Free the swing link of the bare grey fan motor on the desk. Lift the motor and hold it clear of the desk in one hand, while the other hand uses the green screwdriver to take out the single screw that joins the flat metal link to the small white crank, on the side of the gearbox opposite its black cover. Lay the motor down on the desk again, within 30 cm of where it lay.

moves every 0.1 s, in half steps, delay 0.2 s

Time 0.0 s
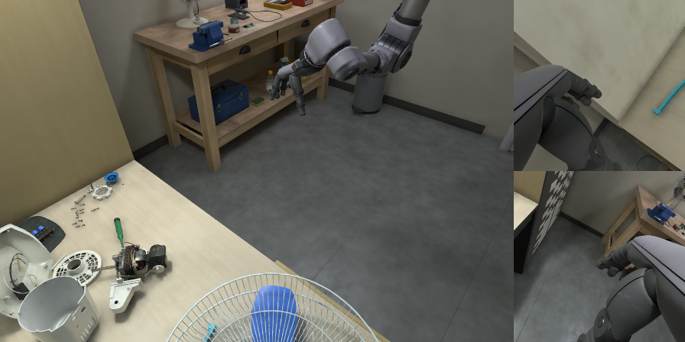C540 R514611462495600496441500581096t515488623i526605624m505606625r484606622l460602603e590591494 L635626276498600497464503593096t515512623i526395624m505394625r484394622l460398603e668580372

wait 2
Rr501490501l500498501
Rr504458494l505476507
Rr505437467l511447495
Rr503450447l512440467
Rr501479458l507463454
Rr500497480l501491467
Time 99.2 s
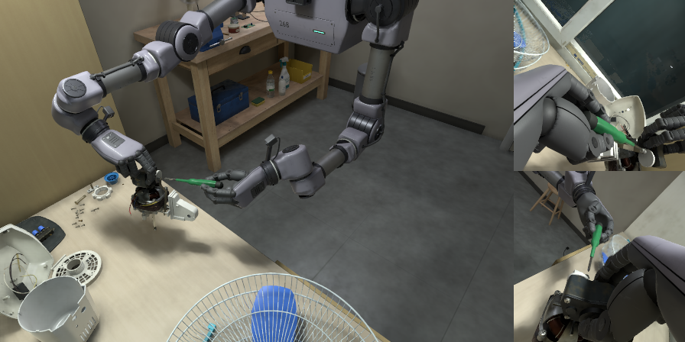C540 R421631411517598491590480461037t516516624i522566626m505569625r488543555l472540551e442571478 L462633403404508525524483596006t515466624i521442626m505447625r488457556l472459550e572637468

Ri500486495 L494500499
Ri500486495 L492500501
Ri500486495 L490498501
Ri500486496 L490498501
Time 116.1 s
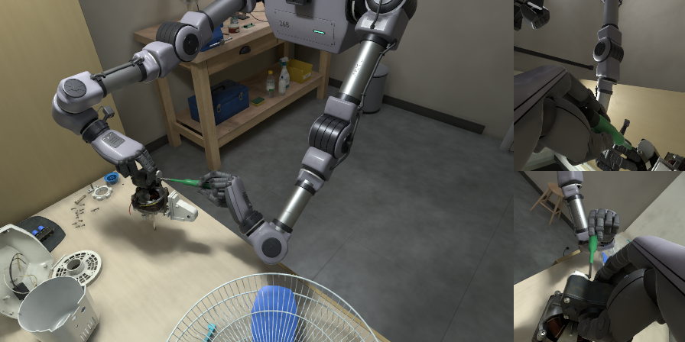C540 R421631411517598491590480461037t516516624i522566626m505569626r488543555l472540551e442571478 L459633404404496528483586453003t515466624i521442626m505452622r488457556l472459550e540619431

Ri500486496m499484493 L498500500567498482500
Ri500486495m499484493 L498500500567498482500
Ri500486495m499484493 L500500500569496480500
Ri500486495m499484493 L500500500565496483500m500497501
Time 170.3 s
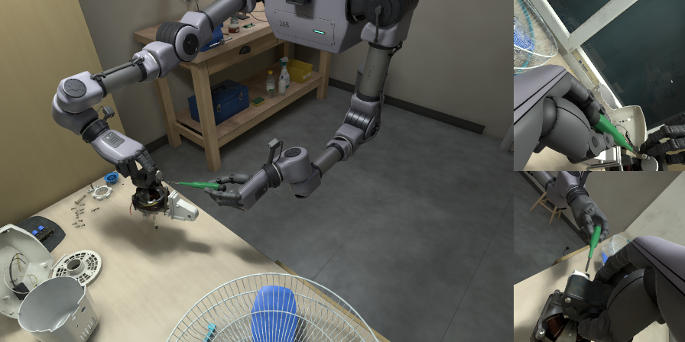C540 R421631411517598491590480461037t516516624i522566626m505569625r488543555l472540551e442571478 L464634403402504517516483597002t515465624i521441626m505456621r488457556l472459550e572637474

Ri500486496m499484494
Ri500486496m499484494
Ri500486495m499484493
Ri500486495m499484493
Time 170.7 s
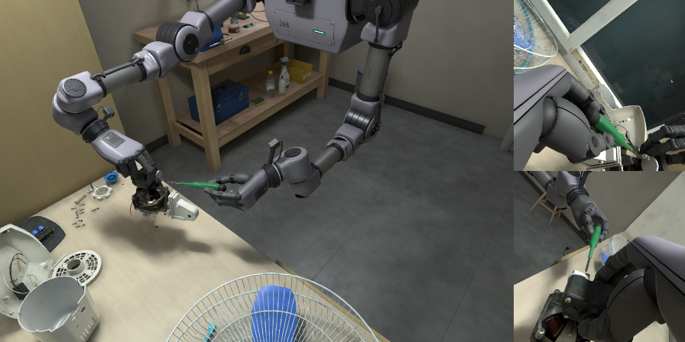C540 R421631411517598491590480461037t516516624i522566626m505569626r488543555l472540551e442571478 L464634403402504517516483597002t515465624i521441626m505456621r488457556l472459550e572637474

Ri500486496m499484493
Ri500486496m499484494
Ri500486496m499484494
Ri500486496m499484494 Lt503484494m500499500
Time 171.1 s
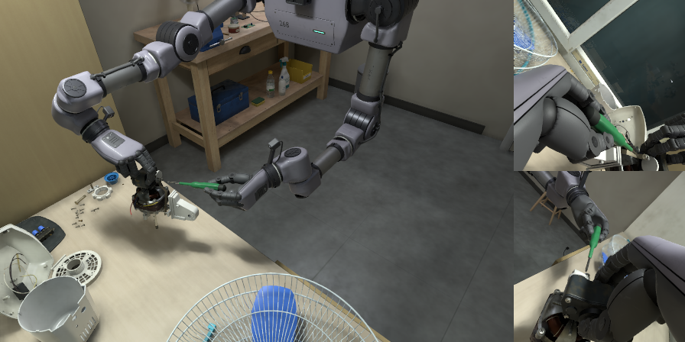C540 R421631411517598491590480461037t516516624i522566626m505569625r488543555l472540551e442571478 L464634403402504517516483597002t515465624i521441626m505456621r488457556l472459550e572637474

Ri500486495m499484493
Ri500486495m499484493
Ri500486496m499484493
Ri500486496m499484494
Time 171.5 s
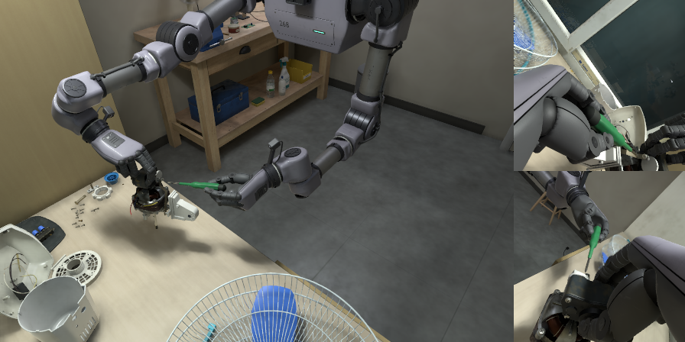C540 R421631411517598491590480461037t516516624i522566626m505569625r488543555l472540551e442571478 L464634403402504517516483597002t515466624i521441626m505456620r488457556l472459550e572637474

Ri500486496m499484494
Ri500486496m499484494
Ri500486496m499484493
Ri500486495m499484493
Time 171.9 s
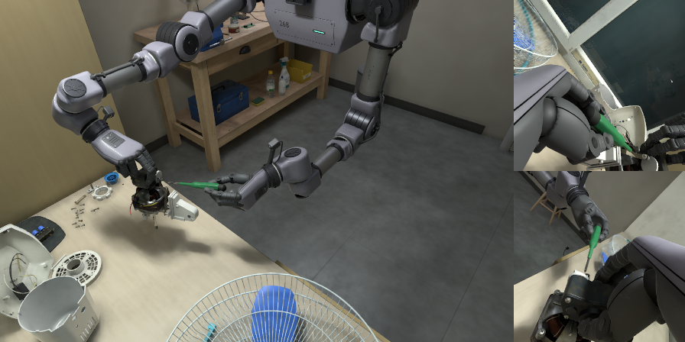C540 R421631411517598491590480461037t516516624i522566626m505569626r488543555l472540551e442571478 L464634403402504517516483597002t515466624i521441626m505456620r488457556l472459550e572637474

Ri500486495m499484493
Ri500486495m499484493
Ri500486496m499484494
Ri500486496m499484494
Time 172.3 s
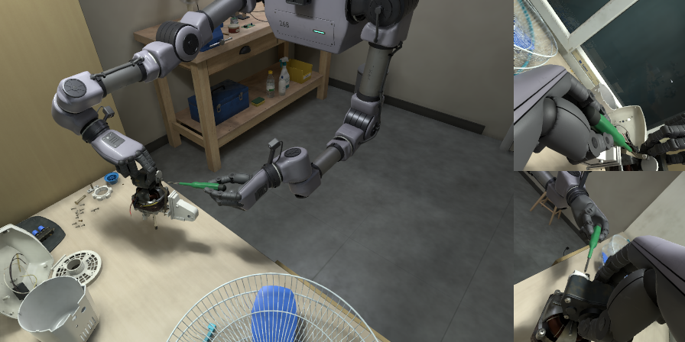C540 R421631411517598491590480461037t516516624i522566625m505569625r488543555l472540551e442571478 L464634403402504517516483597002t515466624i521441626m505456620r488457556l472459550e572637474

Ri500486496m499484494
Ri500486496m499484493
Ri500486496m499484493
Ri500486496m499484493
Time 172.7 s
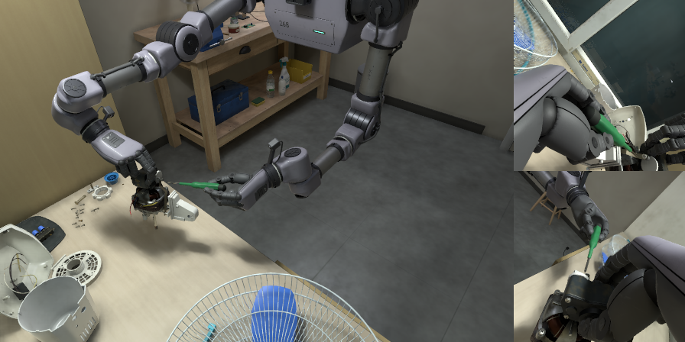C540 R421631411517598491590480461037t516516624i522566626m505569626r488543555l472540551e442571478 L464634403402504517516483597002t515466624i521441626m505456620r488457556l472459550e572637474

Ri500486495m499484493
Ri500486495m499484493
Ri500486496m499484494
Ri500486496m499484494
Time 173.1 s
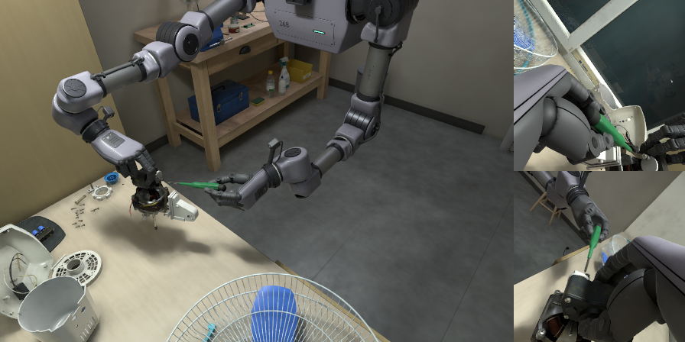C540 R421631411517598491590480461037t516516624i522566626m505569625r488543555l472540551e442571478 L464634403402504517516483597002t515466624i521441626m505456620r488457556l472459550e572637474

Ri500486496m499484494
Ri500486495m499484493
Ri500486495m499484493
Ri500486496m499484493
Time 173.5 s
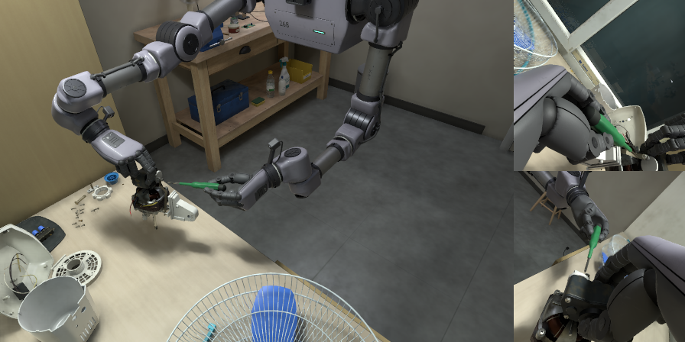C540 R421631411517598491590480461037t516516624i522566626m505569626r488543555l472540551e442571478 L464634403402504517516483597002t515466624i521441626m505456620r488457556l472459550e572637474

Ri500486496m499484493 L496498500500500506500
Ri500486496m499484494 L494498500501498510500
Ri500486496m499484494 L494500500501498508500m500498501
Ri500486496m499484494 L496502500500498506500
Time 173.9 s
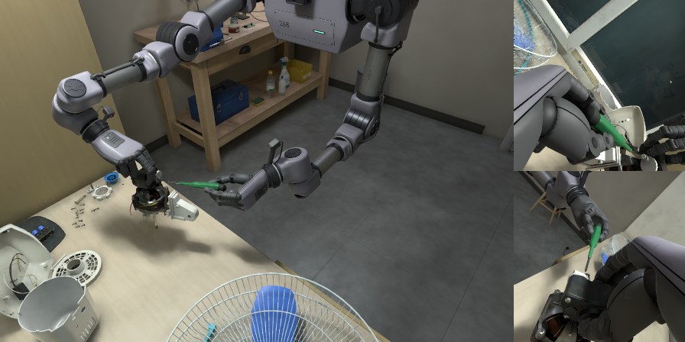C540 R421631411517598491590480461037t516516624i522566626m505569625r488543555l472540551e442571478 L464634403402501517517483597002t515466624i521441626m505456620r488457556l472459550e570637476

Ri500486495m499484493 L496500500
Ri500486495m499484493 L496500500
Ri500486495m499484493
Ri500486496m499484494 L498498498
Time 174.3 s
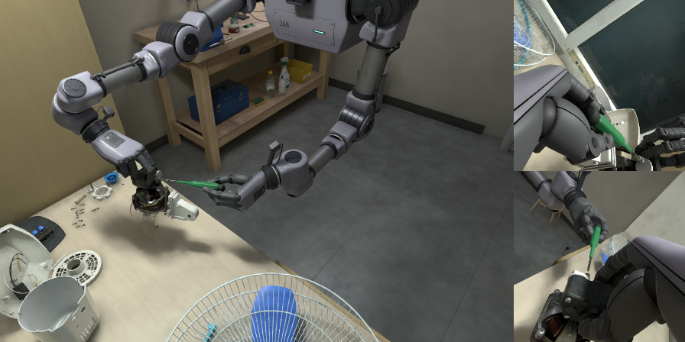C540 R421631411517598491590480461037t516516624i522566626m505569625r488543555l472540551e442571478 L463634403401498516516484597002t515466624i521441626m505456620r488457556l472459550e568636478

Ri500486496m499484493
Ri500486496m499484493
Ri500486496m499484493
Ri500486496m499484494
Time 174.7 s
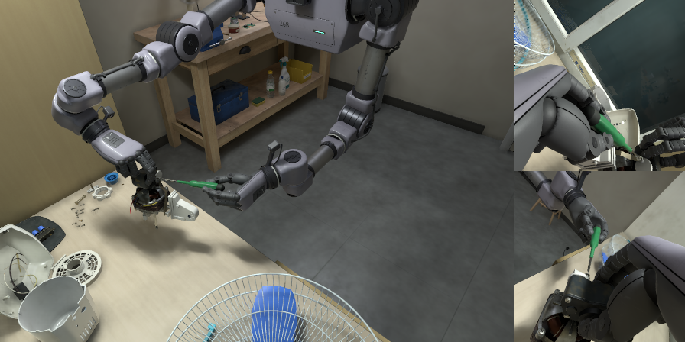C540 R421631411517598491590480461037t516516624i522566626m505569625r488543555l472540551e442571478 L463634403401498516516484597002t515466624i521441626m505456620r488457556l472459550e568636478

Ri500486496m499484494
Ri500486495m499484493
Ri500486495m499484493
Ri500486495m499484493
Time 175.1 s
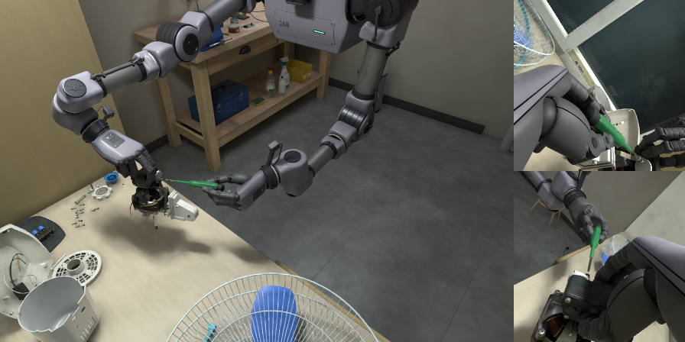C540 R421631411517598491590480461037t516516624i522566626m505569626r488543555l472540551e442571478 L463634403401498516516484597002t515466624i521441626m505456620r488457556l472459550e568636478

Ri500486496m499484493
Ri500486496m499484493
Ri500486496m499484494
Ri500486496m499484494
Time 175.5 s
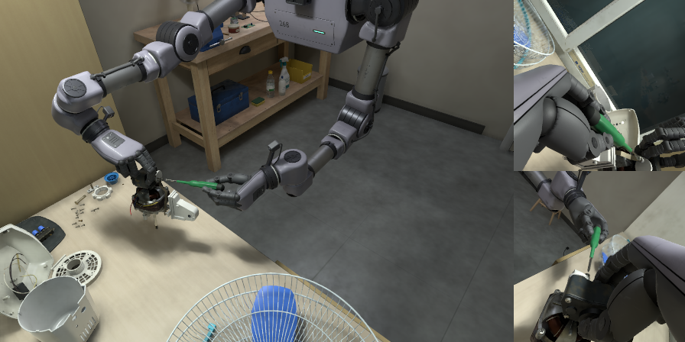C540 R421631411517598491590480461037t516516624i522566626m505569625r488543555l472540551e442571478 L463634403401498516516484597002t515466624i521441626m505456620r488457556l472459550e568636478

Ri500486496m499484494
Ri500486496m499484493
Ri500486495m499484493
Ri500486495m499484493
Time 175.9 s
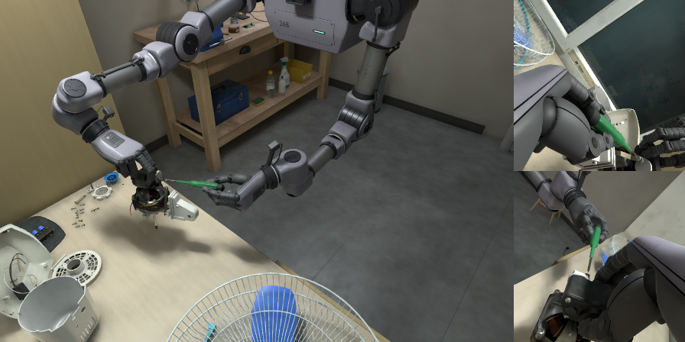C540 R421631411517598491590480461037t516516624i522566626m505569626r488543555l472540551e442571478 L463634403401498516516484597002t515466624i521441626m505456620r488457556l472459550e568636478

Ri500486495m499484493
Ri500486496m499484493
Ri500486496m499484493
Ri500486496m499484494
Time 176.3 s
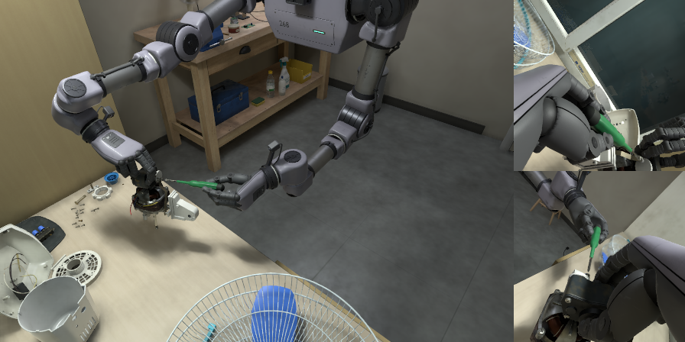C540 R421631411517598491590480461037t516516624i522566625m505569625r488543555l472540551e442571478 L463634403401498516516484597002t515466624i521441626m505456620r488457556l472459550e568636478

Ri500486496m499484494
Ri500486496m499484494
Ri500486496m499484493
Ri500486495m499484493
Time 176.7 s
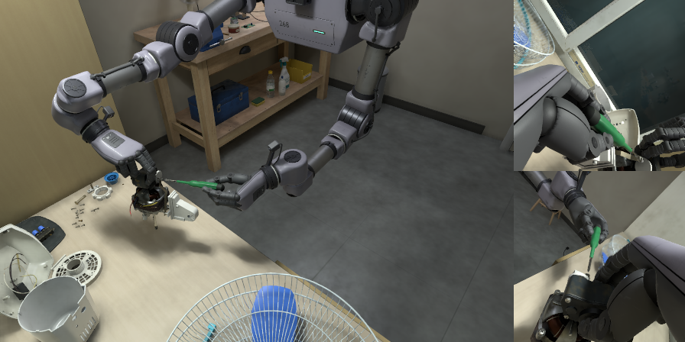C540 R421631411517598491590480461037t516516624i522566626m505569626r488543555l472540551e442571478 L463634403401498516516484597002t515466624i521441626m505456620r488457556l472459550e568636478

Ri500486495m499484493
Ri500486495m499484493
Ri500486496m499484493 Lt504483495m500497502
Ri500486496m499484493
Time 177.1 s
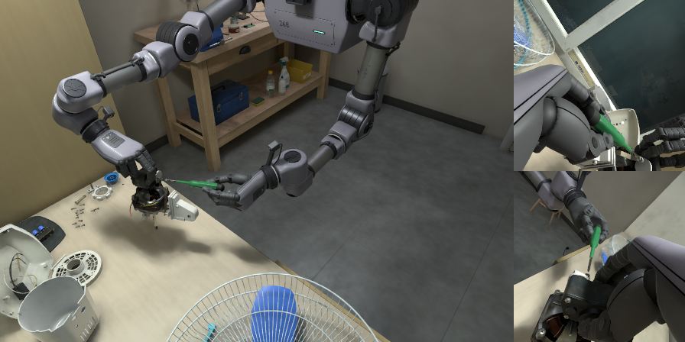C540 R421631411517598491590480461037t516516624i522566625m505569625r488543555l472540551e442571478 L463634403401498516516484597002t515466624i521441626m505456620r488457556l472459550e568636478

Ri500486496m499484494
Ri500486496m499484494
Ri500486496m499484494
Ri500486496m499484493
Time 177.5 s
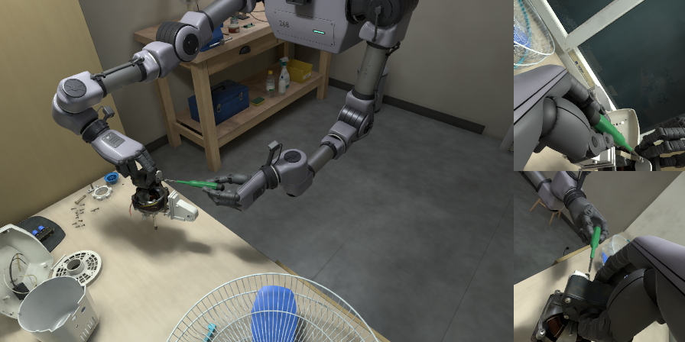C540 R421631411517598491590480461037t516516624i522566626m505569625r488543555l472540551e442571478 L463634403401498516516484597002t515465624i521441626m505455620r488457556l472459550e568636478

Ri500486495m499484493
Ri500486495m499484493
Ri500486495m499484493
Ri500486496m499484493
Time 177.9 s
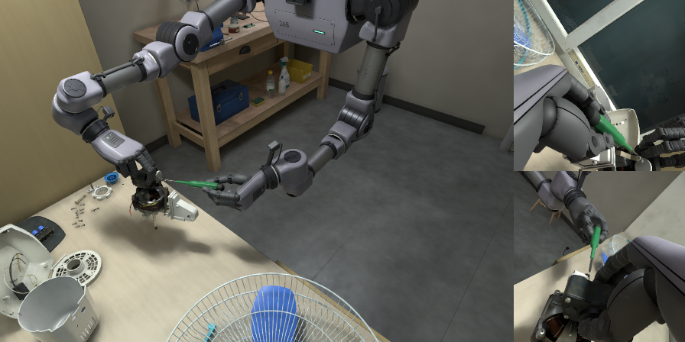C540 R421631411517598491590480461037t516516624i522566626m505569625r488543555l472540551e442571478 L463634403401498516516484597002t515465624i521441626m505455620r488457556l472459550e568636478

Ri500486496m499484493 L498500500502500500500
Ri500486496m499484493 L498502500502502502500
Ri500486496m499484494 L498502500
Ri500486496m499484494 L496500500
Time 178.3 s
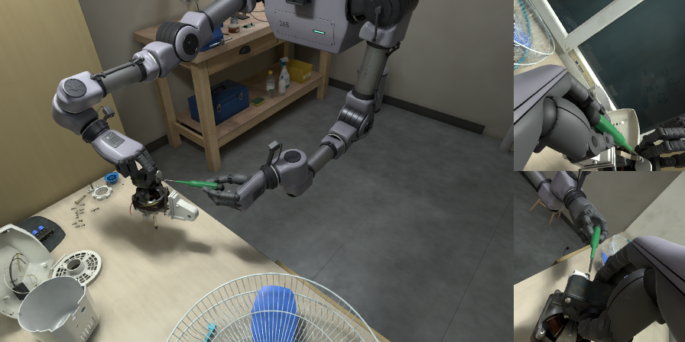C540 R421631411517598491590480461037t516516624i522566626m505569625r488543555l472540551e442571478 L463634403401497516516483597002t515465624i521441626m505455620r488457556l472459550e568636478

Ri500486496m499484494 L494498500
Ri500486495m499484493 L494498500
Ri500486495m499484493 L494500500
Ri500486495m499484493 L492500501
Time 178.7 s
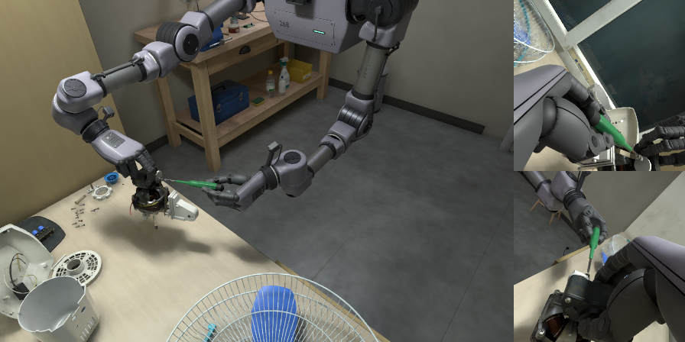C540 R421631411517598491590480461037t516516624i522566626m505569626r488543555l472540551e442571478 L462634403401497517517483597002t515465624i521441626m505455620r488457556l472459550e567636478

Ri500486496m499484493 L492498501
Ri500487496m499485494 L490498501500500500500t505482494i498522491m500499501
Ri500487496m499485494 L488500501t505479492i498523490m500501500
Ri500487496m499485494 L488500503502500500500t505476490i498525489m500502499
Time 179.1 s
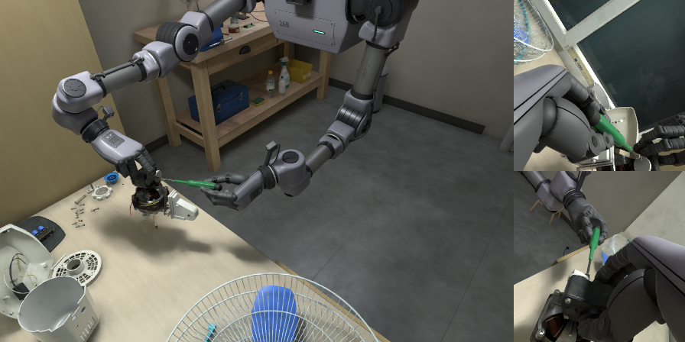C540 R420631411517598491590481461037t515515624i522566625m505568625r488543555l472540551e442571478 L461634404401497517517483597002t515465624i521441626m505455620r488457556l472459550e566636478

Ri500488497m499485494 L490502503512500497500t505475489i498525488
Ri500489497m499486494 L492502505526500494500t505475490i498526488
Rt506535491i500489497m499486494 L494500502533500491500t505476490
Ri500490497m499486494 L494500502537500491500
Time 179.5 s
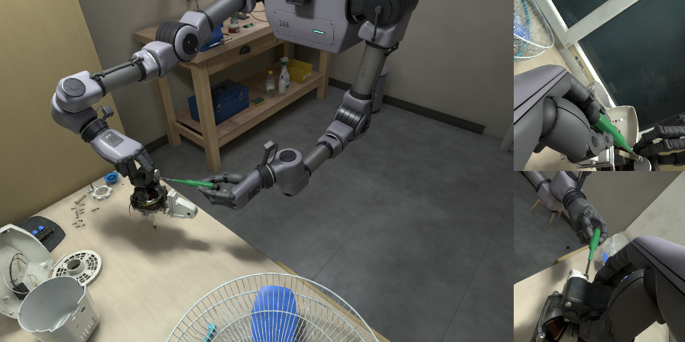C540 R420631411517598491590481461037t513514624i522564625m505567625r488543555l472540551e442571478 L460635404401497516517476596001t515464624i521441627m505456620r488457556l472459550e567637476

Ri500490497m499486494 L494500500547500488500
Ri500490497m499486494 L494498500557500483500
Rt507536491i500490497m499487495 L496496498563500481500
Ri500490497m499487495 L496496500567498480500
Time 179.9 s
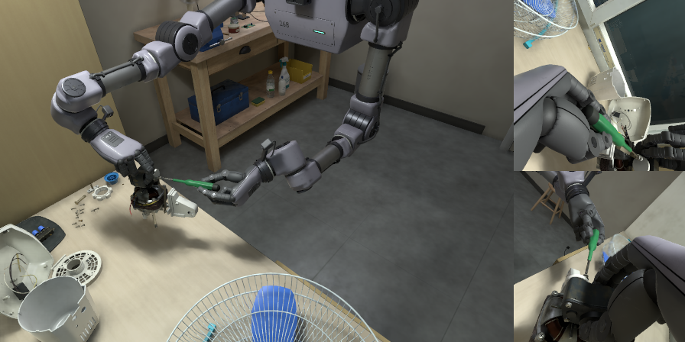C540 R420631411517598491590481461037t514513624i522564625m505567625r488543555l472540551e442571478 L460635405401500516513446583001t514464624i521441626m505456620r488457556l472459550e571637468

Ri500490497m499487494 L496496500571498480500t508476491m500502499
Ri500490497m499487494 L494496500571500480500
Ri500490497m499487494 L494494500571502480500
Ri500490497m499487494 L494494500569500480500
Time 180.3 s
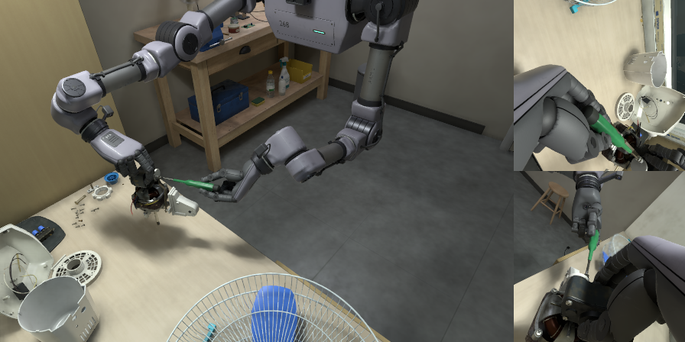C540 R420631411517598491590481461037t515513624i522564625m505567625r488543555l472540551e442571478 L460635405401506515502412547001t513464624i521441626m505456620r488457556l472459550e568636455

Ri500490496m499487494 L494494500571500480500
Ri500490497m499487495 L494494499571500480500
Ri500490497m499487495 L494494499571500480500t509476490i498526487
Ri500490497m499487494 L492494499571500480500
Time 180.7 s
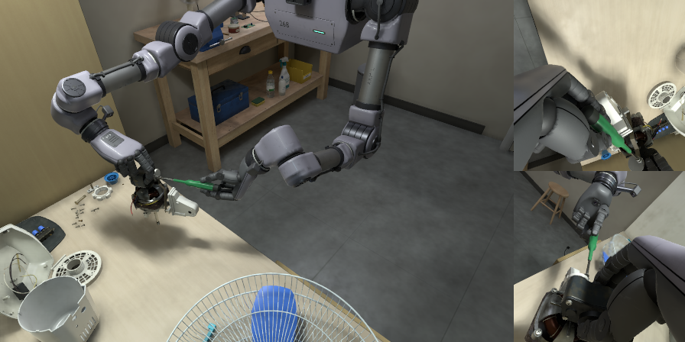C540 R420631411517598491590481461037t516513624i522564625m505567625r488543555l472540551e442571478 L460634405402511519489401497001t513464624i521441626m505456620r488457556l472459550e561631442

Ri500490497m499487494 L492494499571500480500
Ri500490497m499487494 L492496499571500482500t510476490i498525488
Ri500490497m499487494 L494496499571500482500
Ri500490497m499487494 L494496499571500480500
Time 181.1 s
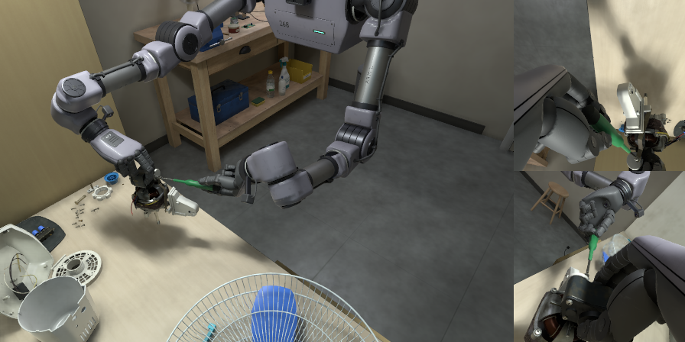C540 R420631411517598491590481461037t516513624i522564625m505567625r488543555l472540551e442571478 L460633405404513525475418448001t513464624i521441626m505456620r488457556l472459550e555625432

Ri500490497m499487494 L492496497571500480500
Ri500490497m499487494 L492498497571498482500
Rt504536491i500490497m499487494 L492498499569498482500
Ri500490497m499487494 L492498499571500482500
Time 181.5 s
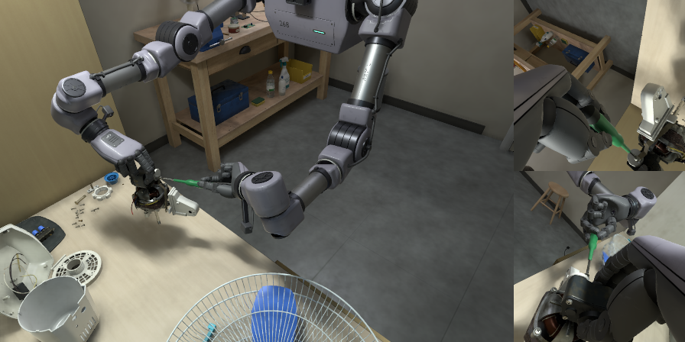C540 R420631411517598491590481461037t516513624i522564625m505567625r488543555l472540551e442571478 L460633404406512531466460415001t514464624i521441626m505456620r488457556l472459550e548620425

Ri500490497m499487494 L492498497571500482500
Ri500490497m499487494 L492500497571498480500
Ri500490497m499487494 L492502499571498480500
Ri500490497m499487494 L492502499569498482500
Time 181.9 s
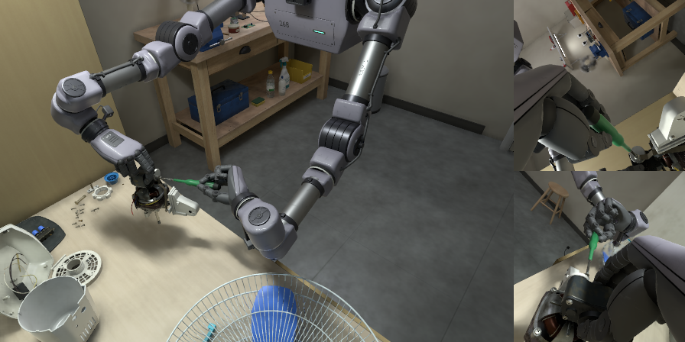C540 R420631411517598491590481461037t516513624i522564625m505567625r488543555l472540551e442571478 L460633404407508536465513407001t514464624i521441626m505456620r488457556l472459550e542614421

Ri500490497m499487494 L492500499571498480500
Ri500490497m499487494 L492500499569498480500
Ri500490497m499487494 L492502501569498482500
Ri500490497m499487494 L492504501571498480500
